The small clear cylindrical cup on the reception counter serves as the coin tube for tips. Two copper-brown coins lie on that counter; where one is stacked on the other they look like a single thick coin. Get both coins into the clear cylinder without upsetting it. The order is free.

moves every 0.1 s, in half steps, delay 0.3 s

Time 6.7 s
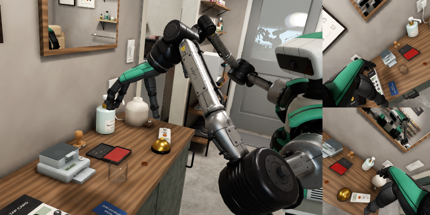C519 R515550510500600500407500537096t515488623i521606624m504606625r487607622l472604602e594547545 L488555408500600500593500463096t515512623i521394624m504394625r487393622l472396602e545557339

hold
Lm500502500
Li498500500m500519499r500511501l500502501
Li496500500m500544485r500542494l502524507
Li495500500m501555462r502563467l506554496
Lm502541456r503550448l507561468
Li498500500m502517469r502523457l505538455
Lm501504488l501510466
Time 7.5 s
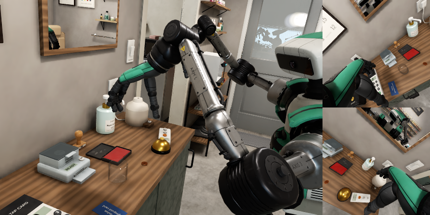C519 R515550510500600500407500537096t515488623i521606624m504606625r487607622l472604602e594547545 L488555408500600500593500463085t515512623i518395624m504428617r487423620l473411608e545557339

Lm500501494l500499484
Li500501500m500500496r500499495
L501510510500504500500t500494501i500506501l501500497
L505528526500508500500t500489501i500511501
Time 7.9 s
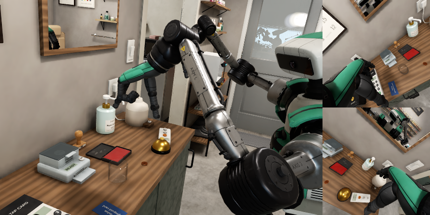C519 R515550510500600500407500537096t515488623i521606624m504606625r487607622l472604602e594547545 L488555408500600500593500463071t515512623i515395624m506456579r490461571l478461564e545557339

L506548542500514500500t500488501i500514498
L507564554500518500500t500489499i500514492
L507572562500520500500t500489493i500514484
L508574569500520500500t500488485i501511485
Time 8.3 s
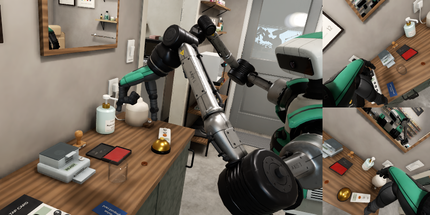C519 R515550510500600500407500537096t515488623i521606624m504606625r487607622l472604602e594547545 L489559411500600500591500459058t515504624i515404625m506456575r490460566l479461560e544558339

L510574571500522500500t500490484i501510491
L510572575500522500500t501491489i501503498
L510570577502522500500t500495495i500504500
L510568579502522500500t500496498e480522533
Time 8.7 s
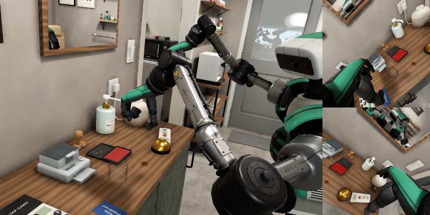C519 R515550510501600500407500537096t515488623i521606624m504606625r487607622l472604602e594547545 L490573425500600500584500446033t516488614i516423608m506456575r490460566l479461560e543563341

L512564581500522500500t500496500i500501500
L512556585500520502500t501495499i501504498m500500498r500500499l500500499
L511554589500520500500t501499500i500501500m500500499r500500499
L511552589502522500500t500500499i500503499
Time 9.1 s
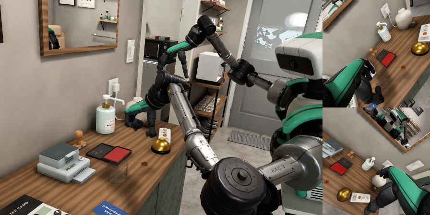C519 R515550510501600500407500537096t515488623i521606624m504606625r487607622l472604602e594547545 L493588441500600500575500433024t516481606i517427608m506456575r490460566l479461560e539568348

L510560579502522500500t500494499i501506499m500500498r500500498l500500498
L508574567502518502500t500499500i500499500m500500501r500500501l500500501
L506580546500512502500m500500501r500500501l500500501
L505578524t500503501i499496501
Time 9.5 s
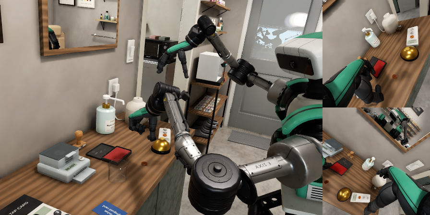C519 R515550510501600500407500537096t515488623i521606624m504606625r487607622l472604602e594547545 L495599459500600500563500423020t517479606i517430607m506456574r490460565l479461559e533573360

L502562508e506518498
L502544502502500500500
L500526498
L500516498
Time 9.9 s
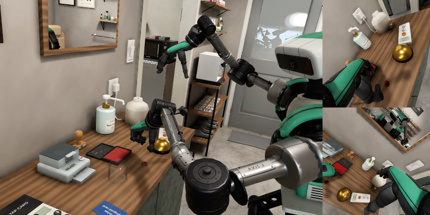C519 R515550510501600500407500537096t515488623i521606624m504606625r487607622l472604602e594547545 L496615467500600499557499418020t517477606i517429607m506456574r490460566l478461560e533580367

L498506500
L500502500
hold
hold
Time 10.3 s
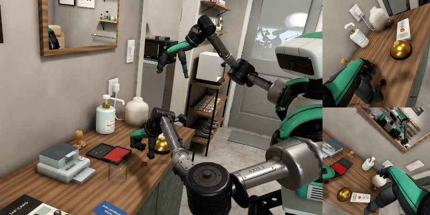C519 R515550510501600500407500537096t515488623i521606624m504606625r487607622l472604602e594547545 L496621467500600500557500418020t517478606i517429607m506456574r490460566l478461560e533582366

L500502498
L502512496
L502524494
L502532496
L502534496
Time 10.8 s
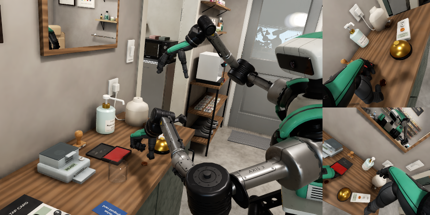C519 R515550510501600500407500537096t515488623i521606624m504606625r487607622l472604602e594547545 L496621467500600500557500418020t517478606i517429607m506456574r490460566l478461560e533582366

L502530498
L500526498
L502522500
L502522500
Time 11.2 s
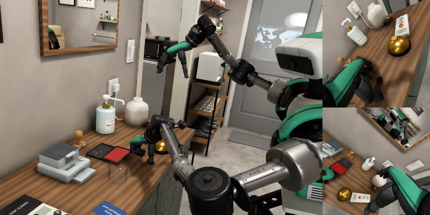C519 R515550510501600500407500537096t515488623i521606624m504606625r487607622l472604602e594547545 L497627467500600500557500418020t517478606i517429607m506456574r490460566l478461560e535585365

hold
L502512500i500499501
hold
Li500499502
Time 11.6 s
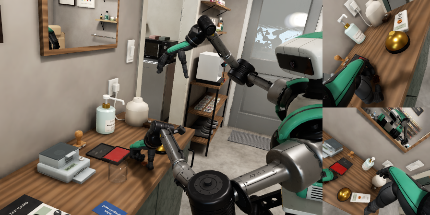C519 R515550510500600500407500537096t515488623i521606624m504606625r487607622l472604602e594547545 L497631466500600501557501418020t517478606i517429607m506456574r490460566l478461560e535586365

Lt501498501i500501502
Lt501496500i500504501
hold
Lt501496500i501504501
Li500504501
Lt500497501i500504501
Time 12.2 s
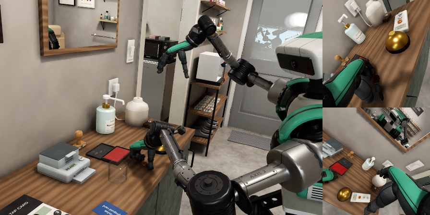C519 R515550510500600500407500537096t515488623i521606624m504606625r487607622l472604602e594547545 L497631467500600501558501418019t517477606i517430607m506456574r490460566l478461560e535586365

Li500504501
Lt500497501i500504501
Lt501497501i500504501
Li500499501
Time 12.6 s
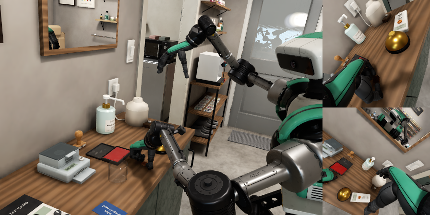C519 R515550510500600500407500537096t515488623i521606624m504606625r487607622l472604602e594547545 L497631467500600501557501418013t517474606i518434607m506456574r490460566l478461560e535587365

Lt501499500i500501500
Lt501498499i501503499m500500497r500500498l501500498
Lr500500497
L500508498t500497499i500504499m500500497l501500497
L500506498i500505499m500500497r500500497
L500502498t500496499m500500497r500500497l500500498
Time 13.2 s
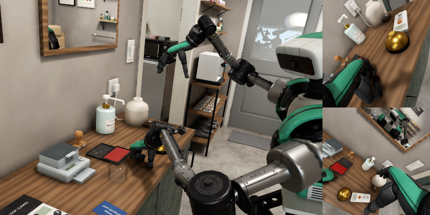C519 R515550510500600500407500537096t515488623i521606624m504606625r487607622l472604602e594547545 L497631467500600501557501418010t517471606i518436607m506456573r490460566l479461559e535586365

L500500498i501506498m500500497r500500497l500500498
L500496498t500495498i501507498m500500497r500500497l501499498
L500492498
L500484500m500500497r500499497l500499498
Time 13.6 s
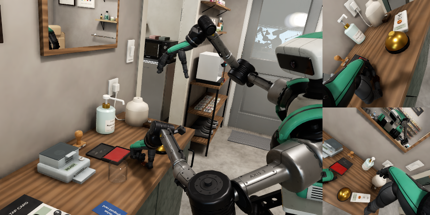C519 R515550510500600500407500537096t515488623i521606624m504606625r487607622l472604602e594547545 L497631467500600501557500418010t517471606i518436607m506456569r490460562l479461556e535586365

R502498500 L500478500
L502466500
L500456500i501507497m500499498r500499498l500499498
L494440496
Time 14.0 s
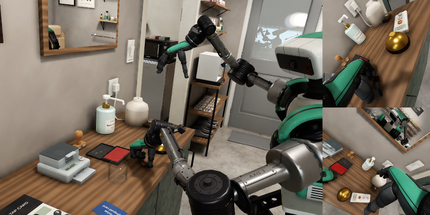C519 R515550510501600500407500537096t515488623i521606624m504606625r487607622l472604602e594547545 L497630466500600500558500418009t517471607i518436608m506456566r490460559l479460554e535586365

L489432487
L480438471r499498499e495468484
L468452456
L457472444
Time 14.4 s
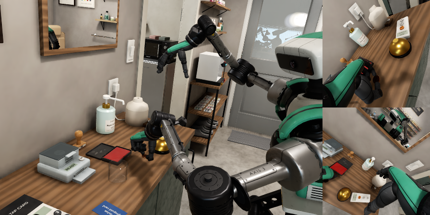C519 R515549510500600500407500537096t515488623i521606624m504606625r487607622l472604602e594546545 L496621466500600500557500418010t517471607i518436608m506455563r490459556l478459551e534583365

L453486439
L453498437
L453500437
L453504437
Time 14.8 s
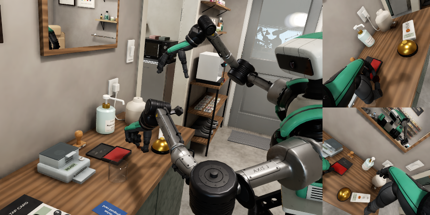C519 R515549510500600500407500537096t515488623i521606624m504606625r487607622l472604602e594547545 L490611458500600500557500418010t517471607i518436608m506455563r490457556l478459551e534578360

L457510442
L468518456
L479520473
L491516489
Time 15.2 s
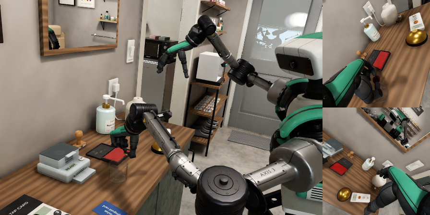C519 R515549510500600500407500537096t515488623i521606624m504606625r487607622l472604602e594547545 L480611445500600500557500418010t517471607i518436608m506455563r490457556l478459551e537577354

L498506498
hold
hold
hold
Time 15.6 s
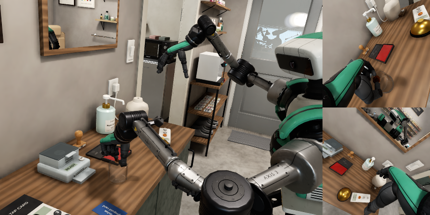C519 R515550510501600500407500537096t515488623i521606624m504606625r487607622l472604602e594547545 L475614439500600500557500418010t517471607i518436608m506455563r490457556l478459551e538578351

hold
Lt500497499i501504499
Lt501500500i500501500
Lt500501500i500499500
Lt500502500i500498500
Lt499503500i499497500
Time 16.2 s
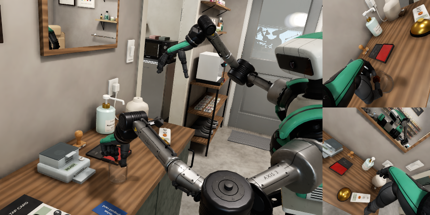C519 R515550510501600500407500537096t515488623i521606624m504606625r487607622l472604602e594547545 L475614439500600500557500418010t517471607i518436608m506455563r490457556l478459551e538578351

Lt499507501i499493500m500501505r500501502l501502502
Lt499505500m500500506r500502506l501502505
Lm500500506r500501505l500501504
Lm500500506r500501503l500501503
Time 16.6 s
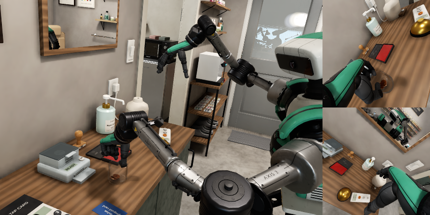C519 R515549510501600500407500537096t515488623i521606624m504606625r487607622l472604602e594547545 L475614439500600500557500418013t517473607i518435608m506455563r490457556l478459551e538578351

Lm500501505r500502504l500500502
L500490500
L500470500m500500502l501500502
L502450498t500505500i500495500r500500502e496478500
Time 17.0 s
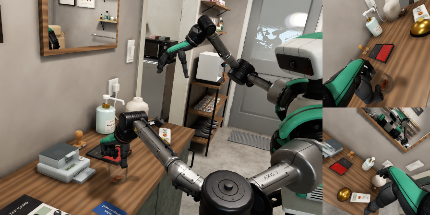C519 R515550510501600500407500537096t515488623i521606624m504606625r487607622l472604602e594547545 L475614439500600500557500418020t516478607i517429608m506456570r490459561l478460556e538578351

L504436496t499510505i499489505l500500502
L509430490t499510506i499489506r500499501l500500502
L513432485i499494505r500499501
L515434477t499503502i499498502
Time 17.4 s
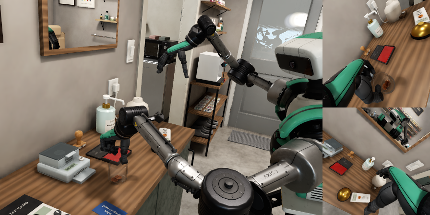C519 R515550510501600500407501537096t515488623i521606624m504606625r487607622l472604602e594547545 L475609439500600500557500418022t516479607i517428608m506456574r490461565l479461558e538576352

L520436471
L524442467
L526450463
L520464471
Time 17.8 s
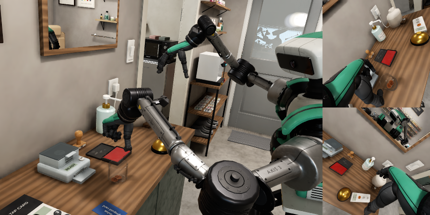C519 R515550510501600500407501537096t515488623i521606624m504606625r487607622l472604602e594546545 L477595436500600500558500418037t515489613i515417614m506456574r490460566l478461560e538571350

L511482487
L502494498
hold
R500500500
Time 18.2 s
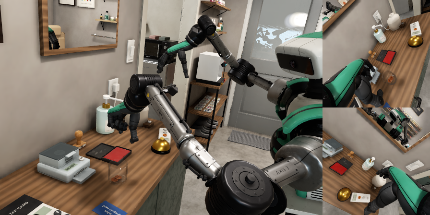C519 R515549510500600500407500537096t515488623i521606624m504606625r487607622l472604602e594546545 L482585429499600500558500418038t515489613i515417614m506456574r490460566l478461560e541568345

hold
hold
hold
hold
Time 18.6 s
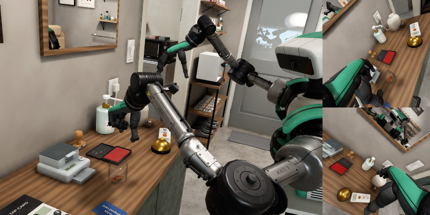C519 R515550510501600500407501537096t515488623i521606624m504606625r487607622l472604602e594546545 L482584429500600500557500418038t515489613i515417614m506456574r490460566l478461560e541567345

hold
hold
hold
hold
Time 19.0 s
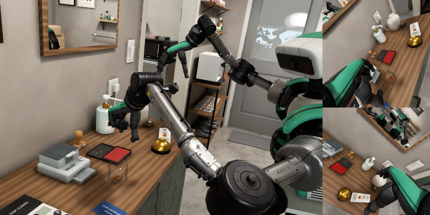C519 R515550510501600500407500537096t515488623i521606624m504606625r487607622l472604602e594546545 L482584429500600500557500418038t515489613i515417614m506456574r490460566l478461560e541567345

hold
hold
hold
hold
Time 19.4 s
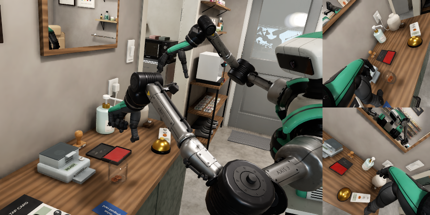C519 R515550510501600500407500537096t515488623i521606624m504606625r487607622l472604602e594546545 L482584429500600500557500418038t515489613i515417614m506456574r490460566l478461560e541567345

done
